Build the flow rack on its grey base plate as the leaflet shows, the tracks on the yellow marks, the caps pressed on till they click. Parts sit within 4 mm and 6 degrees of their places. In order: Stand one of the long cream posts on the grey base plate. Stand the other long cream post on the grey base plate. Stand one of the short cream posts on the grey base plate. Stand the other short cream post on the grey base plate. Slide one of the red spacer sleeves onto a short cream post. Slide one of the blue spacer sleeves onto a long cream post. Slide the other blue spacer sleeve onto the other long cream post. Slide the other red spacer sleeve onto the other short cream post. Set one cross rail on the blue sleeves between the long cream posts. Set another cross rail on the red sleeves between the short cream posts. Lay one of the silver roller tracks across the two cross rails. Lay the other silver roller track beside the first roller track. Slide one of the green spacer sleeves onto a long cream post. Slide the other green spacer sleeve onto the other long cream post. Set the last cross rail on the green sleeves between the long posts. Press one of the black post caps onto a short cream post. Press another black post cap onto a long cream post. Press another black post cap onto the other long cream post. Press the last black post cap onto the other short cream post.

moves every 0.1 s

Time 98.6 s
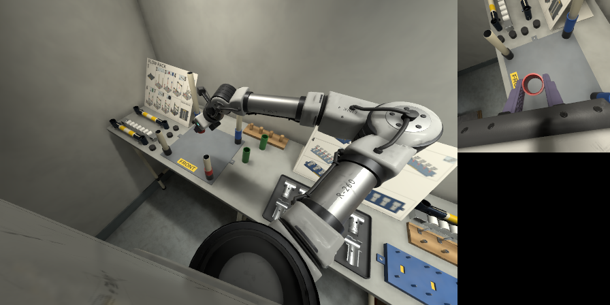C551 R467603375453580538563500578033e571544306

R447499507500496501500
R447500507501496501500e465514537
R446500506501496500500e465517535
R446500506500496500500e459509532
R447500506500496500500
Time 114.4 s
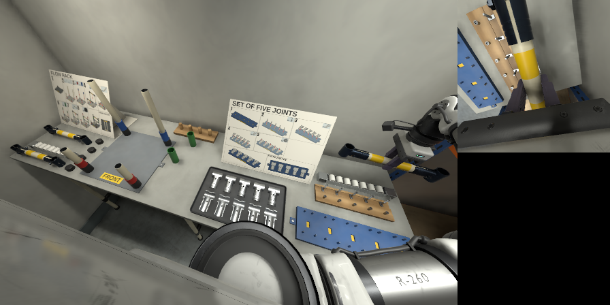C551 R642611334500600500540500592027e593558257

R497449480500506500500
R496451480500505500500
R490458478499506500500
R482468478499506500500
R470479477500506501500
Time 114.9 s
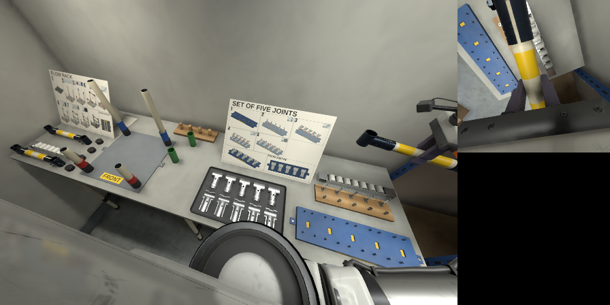C551 R637586321500600500551500586027e590545246

R460486480500506501500
R456483490500506501500
R456476502500505500500
R458471510500505501500e494486500
R462469514500506501500e498492508
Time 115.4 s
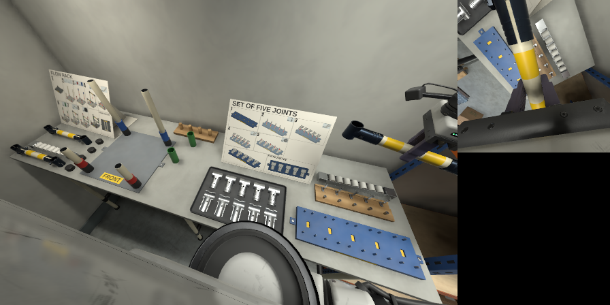C551 R615575318500600500560500580027e586538235

R469473514500505501500e500496511
R478480510500503500500e501499510
R488489506e502502507
Re501501503
hold
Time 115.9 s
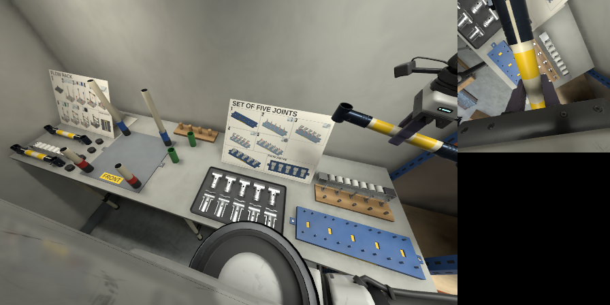C551 R605567322500600499564500577027e587537239

hold
hold
Re503507502
Re506513504
hold
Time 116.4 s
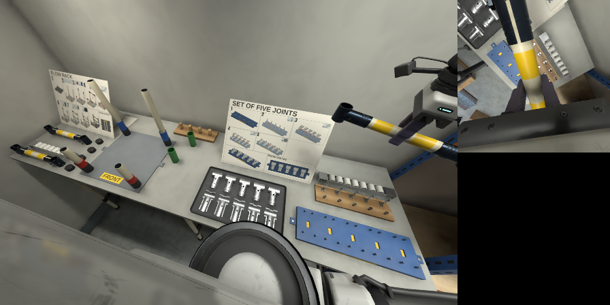C551 R605567322500600500564500577027e588540240

hold
hold
B500502502
B500506508
B500513518
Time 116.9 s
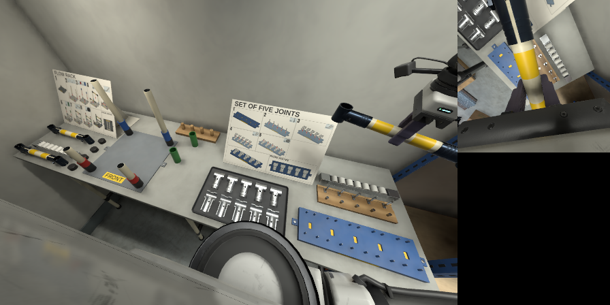C551 R605567322500600500564500577027e589541239

B500521529
B499528538
B499533545
B498537551
B498539554
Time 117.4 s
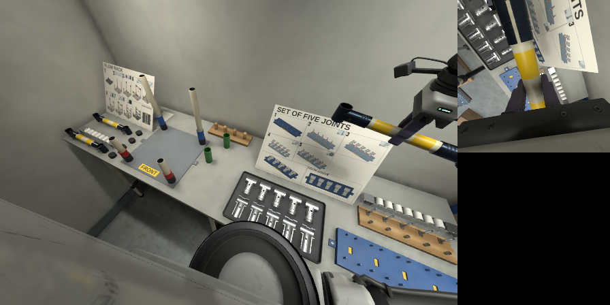C551 R605567322500600500564501577027e591541237

B498539555
B499538553
B499535549
B499531542
B499525535
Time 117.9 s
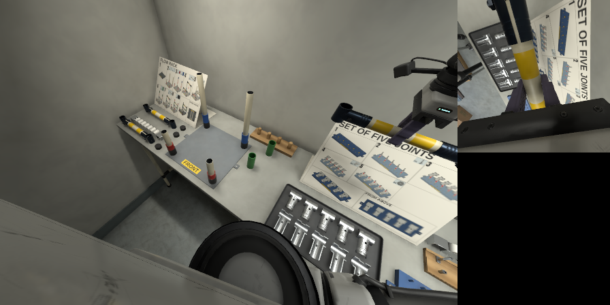C551 R605567322500600499564500577027e590541238

B500518525
R501499499 B500510515
B501505507
B503506509
B506513519
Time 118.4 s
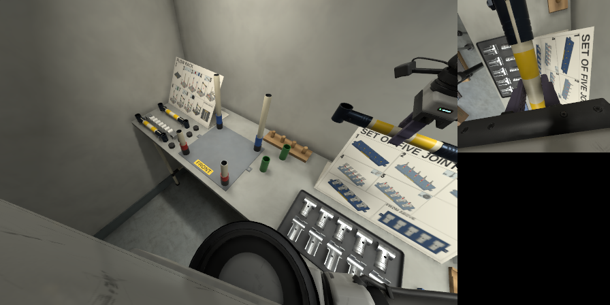C551 R605567322500600500564500577027e588541241

B509522531
B511530542
B513535549
B515538554
B515540557
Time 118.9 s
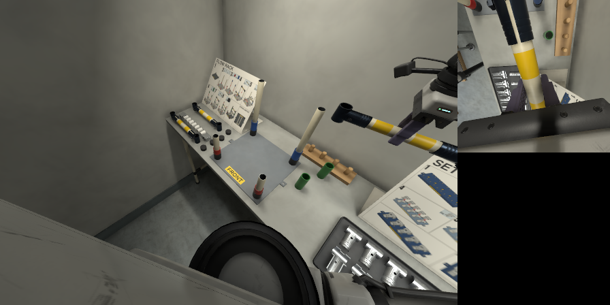C551 R605567322500600500564500577027e591541236

B515540557
B514537553
B513533547
B511527540
B508521530
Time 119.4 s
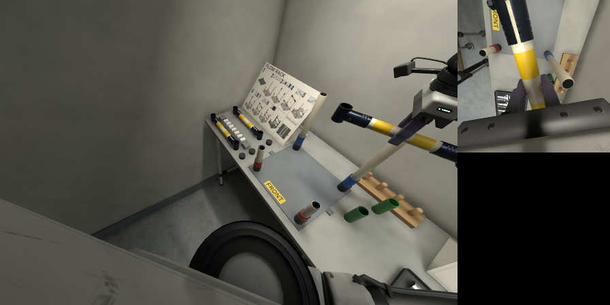C551 R605567322500600499564500577027e590541238

B505513519
hold
hold
R502499501500501500500 B500500500
R503497511500504500500
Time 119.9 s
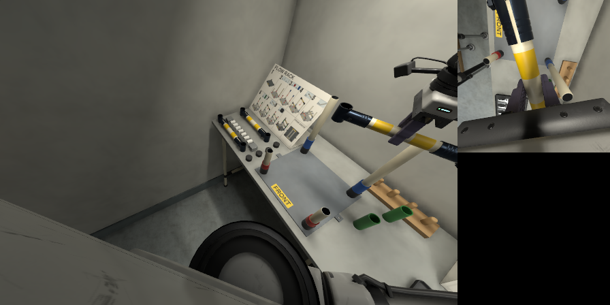C551 R605567323500600499565500576027e588541241

R504496524500508500500
R509496534500512500500
R513497539500514500500
R513497542500515500500
R511497541500515499500
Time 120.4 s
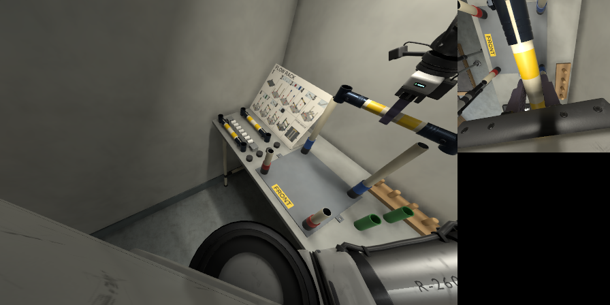C551 R611565342499600499581502559027e588538259

R510499535501513499500
R508501527501510499500
R505507516500506500500
R502512508500503500500
R501509503
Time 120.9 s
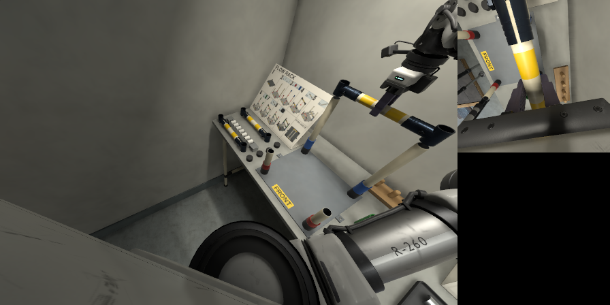C551 R614569353499600499588501547027e586539272

hold
R500499499
hold
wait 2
R500499500
R500501500
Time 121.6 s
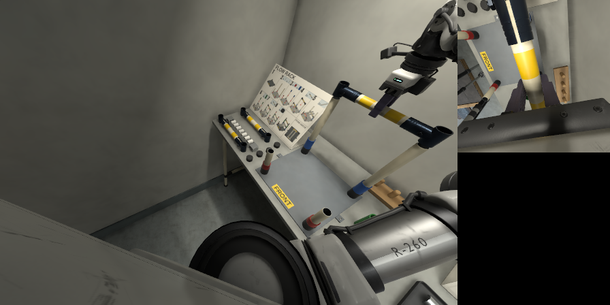C551 R614569353499600499588501547027e586540272

R500503499
R500504499
R500504500
R500504500
R500504500
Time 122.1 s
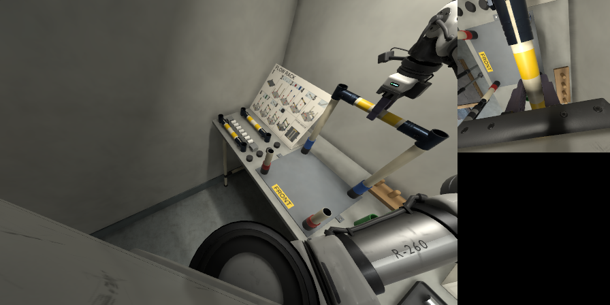C551 R614572352499600499588501547027e587541271

R499503500
R499502500
hold
hold
hold
R500510500
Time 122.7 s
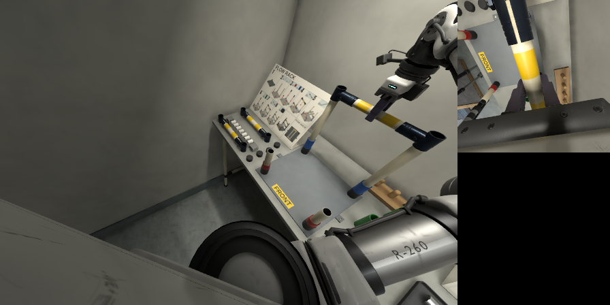C551 R614573352499600499588501547027e587541271

R500522500
R500532499
R500536499
R500538500
R500539500
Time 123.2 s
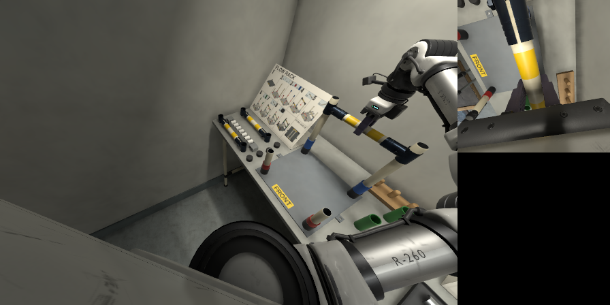C551 R614590352499600499588501547027e590549268

R500539500
R500539500
R499538500
R499538500500500499500
R500538500
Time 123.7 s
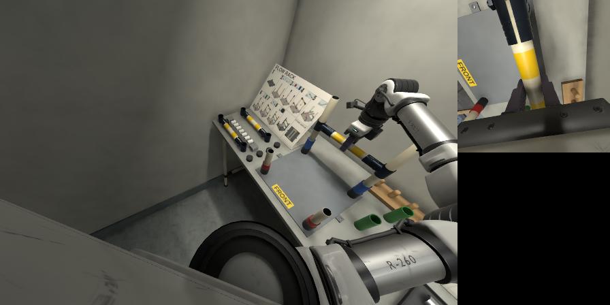C551 R614610352499600499588501547027e593560265

R500536500
R500529499
R500520499
R500509500
hold
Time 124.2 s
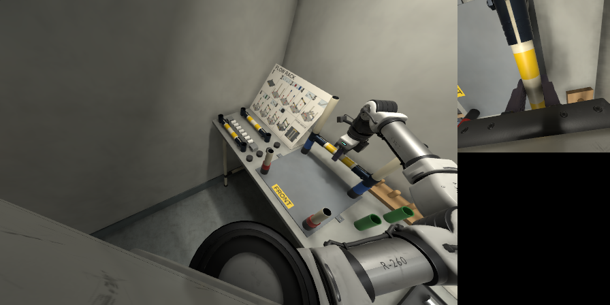C551 R614625352500600499588500547027e594566265

hold
R499501500500500500523
hold
hold
hold
hold
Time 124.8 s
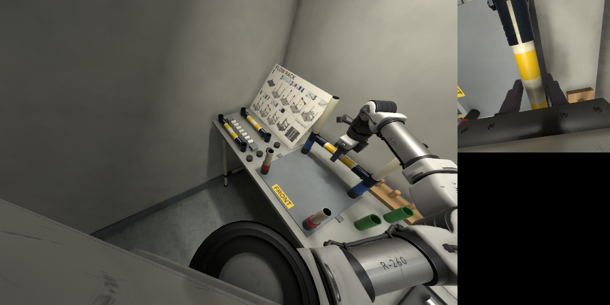C551 R614626352500600499588500547048e594566265

hold
R501500500
hold
hold
hold
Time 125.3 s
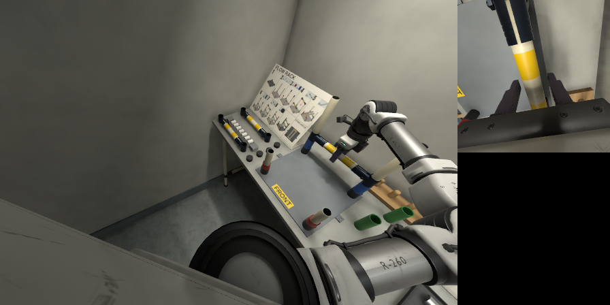C551 R614626352500600499588500547050e594566265

R500485500
R499470499
R496463493
R492465485500500500488
R485471475
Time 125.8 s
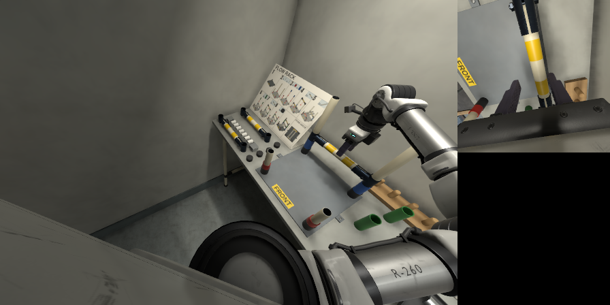C551 R612610348500600500588500547050e593559262

R477478469
R469485478
R462490494500500501500
R456496511
R453499521
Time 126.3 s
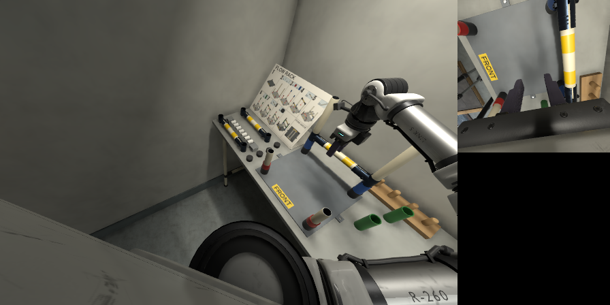C551 R593605344500600500588500547038e593554253

R451500526
R451500526
R451500526
R451500526
R452500526
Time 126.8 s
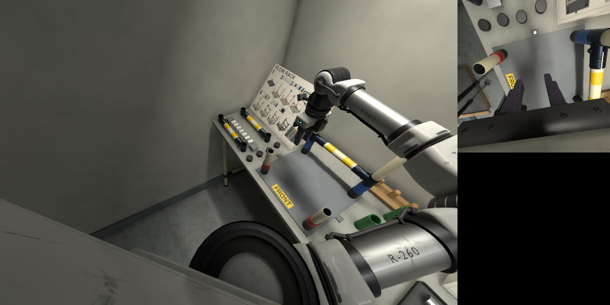C551 R567604358500600499588500547038e591552269

R452500525
R452501526
R452502527
R453505528
R455508530
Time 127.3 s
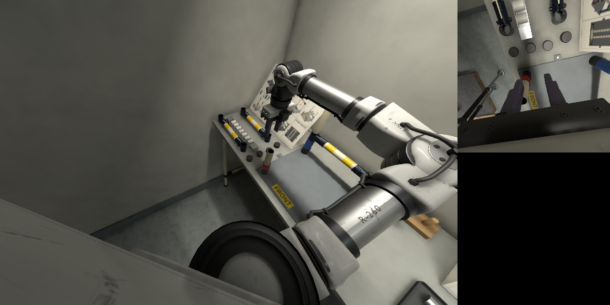C551 R542606372500600499588500547038e583550290

R457512532
R459516533
R462520534
R465523535
R468526536
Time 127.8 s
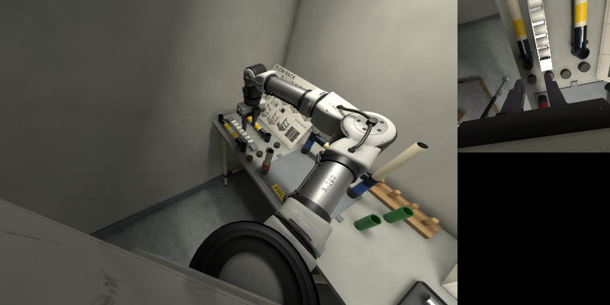C551 R523615389500600499588500547038e569555312

R471528536
R473529536
R474529535
R479524529
R485518521
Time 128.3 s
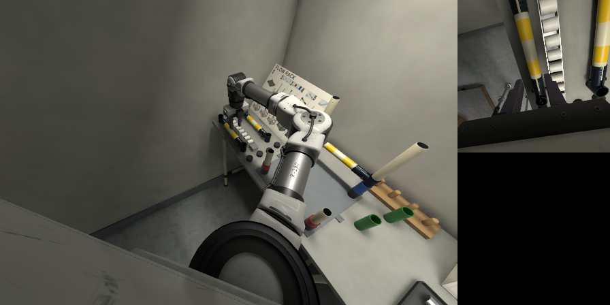C551 R508630408500600499588501547038e552564328

R493509512
R498503504
hold
hold
R498509507
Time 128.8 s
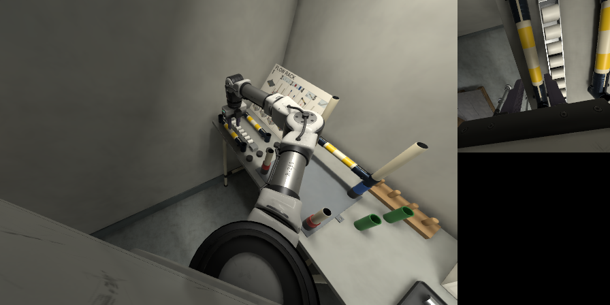C551 R507632410500600500588500547038e549566330

R495518513
R493524515
R493525514
R495525509
R498523504
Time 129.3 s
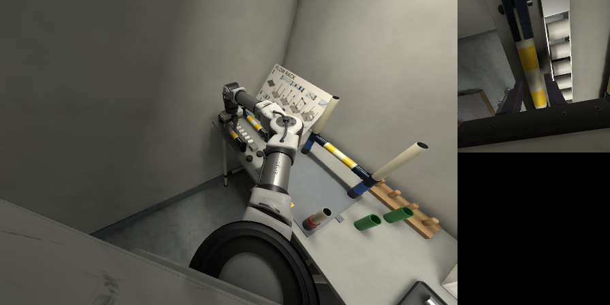C551 R504645416500600499588500547038e540573335

R500520502
R499517501
R499510500
hold
R501500500
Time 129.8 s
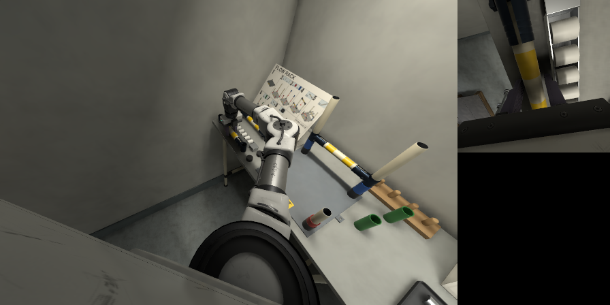C551 R503650417500600499588500547038e539577335

R501500500500500500478
hold
hold
hold
hold
hold
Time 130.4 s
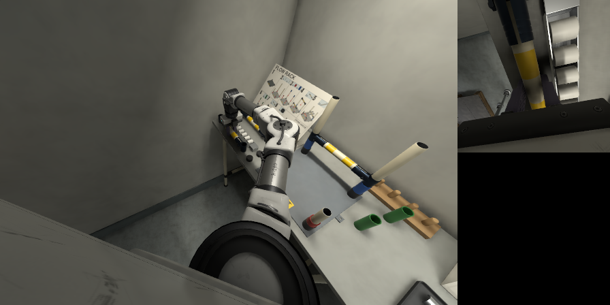C551 R504650417500600499588500547027e539577335

hold
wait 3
R500484500
R500468498
R501457490
R500455479
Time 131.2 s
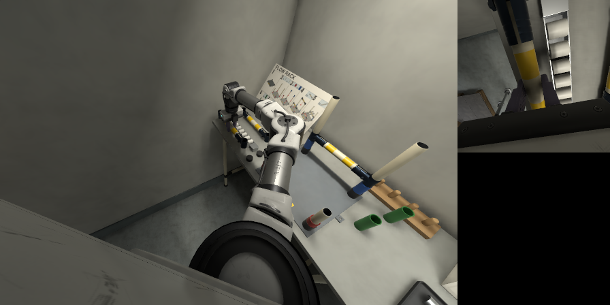C551 R504640415500600500588500547027e542571334

R502457469
R501459461e534478478
R501461457e532479477
R502461457
R504463456
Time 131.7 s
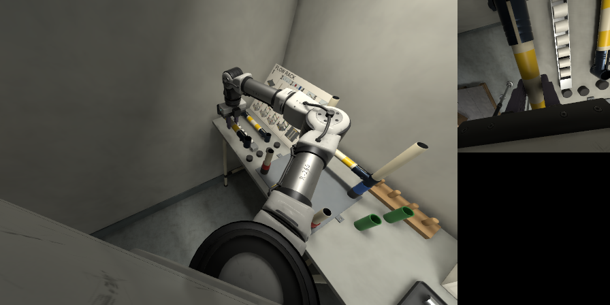C551 R504619395500600500588500547027e558558323

R506466454
R511472451
R515477450
R520484449
R523490449
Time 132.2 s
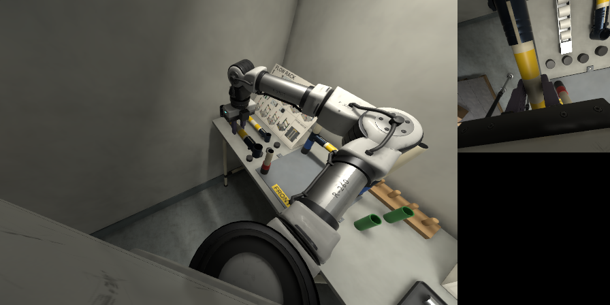C551 R511605369500600500588500547027e574549305

R527494450
R529497451
R532499453
R535500455
R539499458
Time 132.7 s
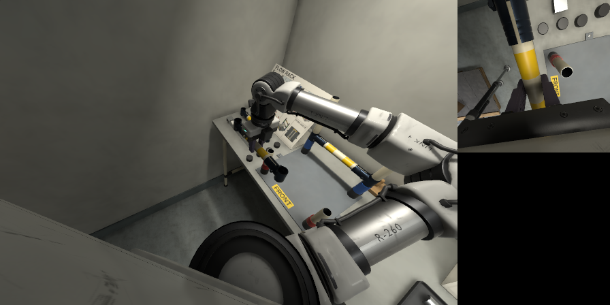C551 R527604344500600500588500547027e588548278

R543499462
R546499465500500501500
R547500468
R543501472
R537503476
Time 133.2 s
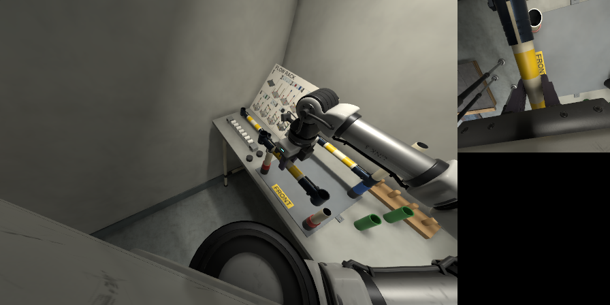C551 R550604326499600500588501547027e593554247

R525509484e500513474
R513515492
R505511498
R502503500
hold
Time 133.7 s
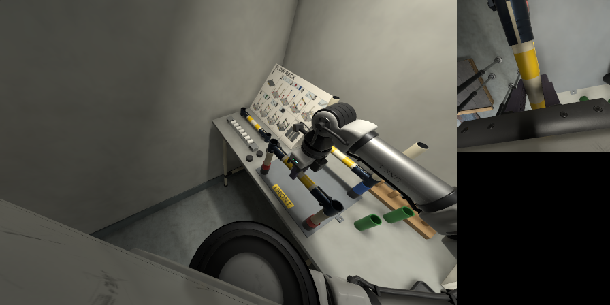C551 R557609322499600500588501547027e593559239

hold
R500500500
R500502500
R499503500499501499500
R500503501
R500503501
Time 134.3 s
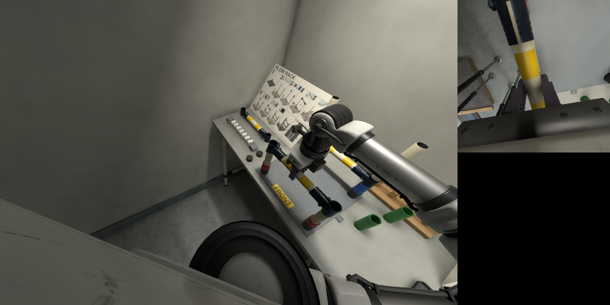C551 R557611322500600499589500546027e593559240

R500503500
R500503499
R500503499
R500503500
hold
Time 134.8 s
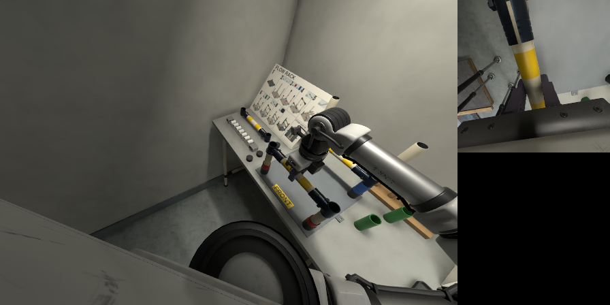C551 R557613322500600499589500546027e593560240

hold
hold
R499510500
R500522500
R500532500501499500500
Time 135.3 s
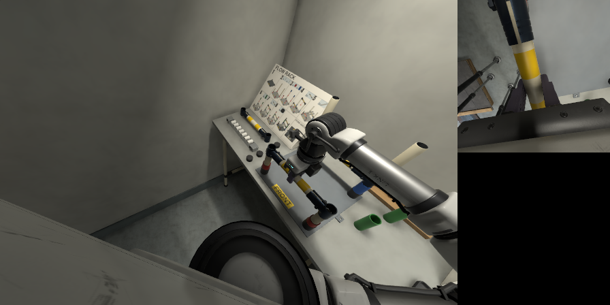C551 R557618322500600499589500546027e594562240

R500534500
R499529500
R500520500
R500510499
hold
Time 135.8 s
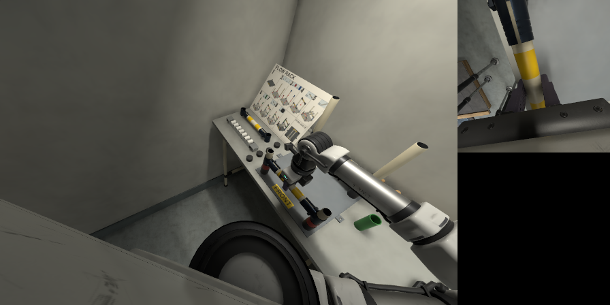C551 R557631322500600500588500547027e594569240

hold
hold
hold
R500500500500500500523
hold
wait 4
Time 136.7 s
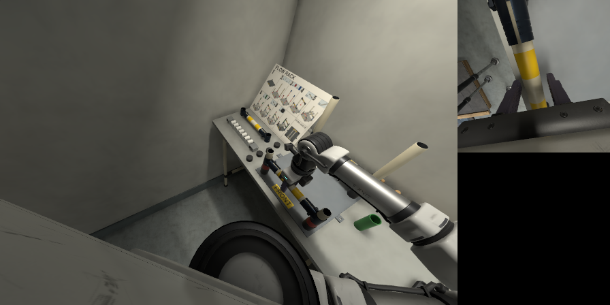C551 R557631322500600500588500547050e594569240

hold
hold
R500485500
R499469502
R497462508
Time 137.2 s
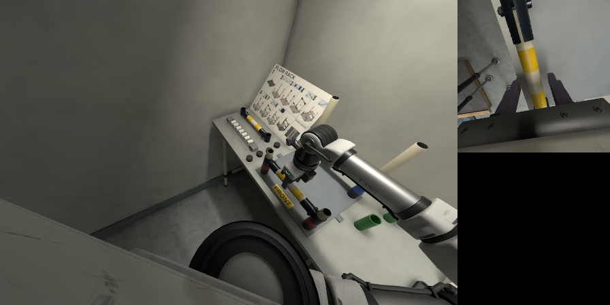C551 R557625322500600500588500547050e594565240

R493462516500500500508
R488465528
R484468539
R482472544
R481475546e492487553
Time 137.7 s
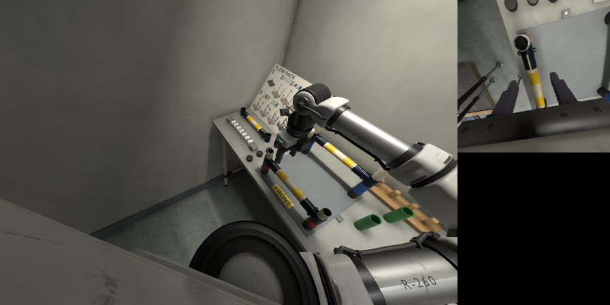C551 R550606340501600500588500547058e593555259

R481481548
R480486549500500500500
R479493550
R479498551
R480505551
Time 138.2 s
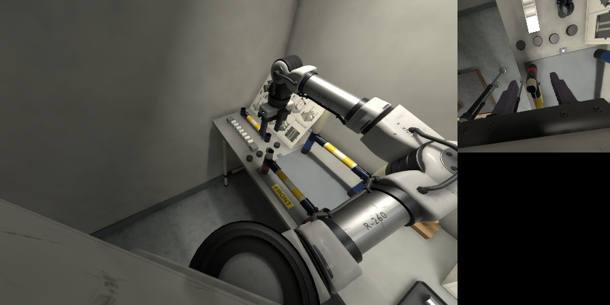C551 R539600367500600499588500547058e585551287

R481512550
R481521548
R482528545
R484536540
R486540536
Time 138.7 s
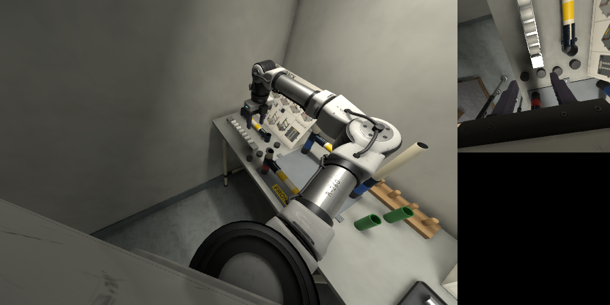C551 R529614391500600499588501547058e572557310

R487543534
R488542532
R491536526
R493527519
R497515510
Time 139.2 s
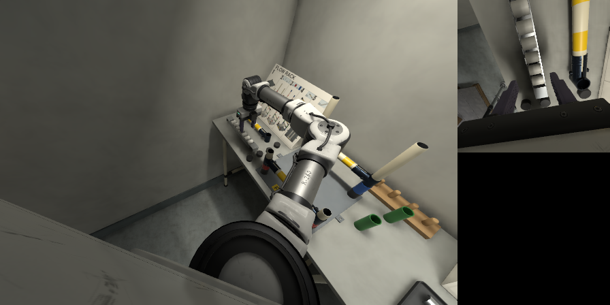C551 R523631404500600499588500547058e561567322

R499505504
hold
hold
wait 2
R496508509
R491516519
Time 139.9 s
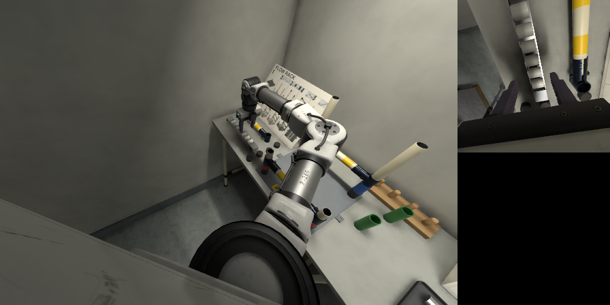C551 R523633407500600500588500547058e559569324

R487522525
R488523525500500500500
R491524518
R494524511
R497523505
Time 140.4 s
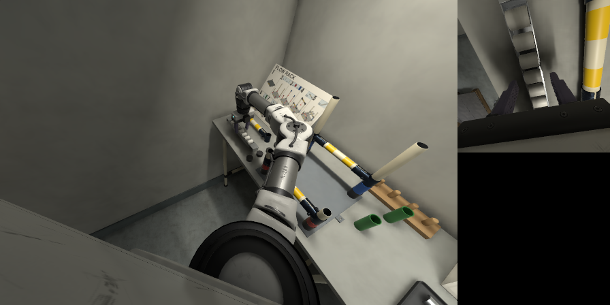C551 R518645417500600499588501547058e546576332

R499519502
R500512500
hold
hold
R500499500500500500466
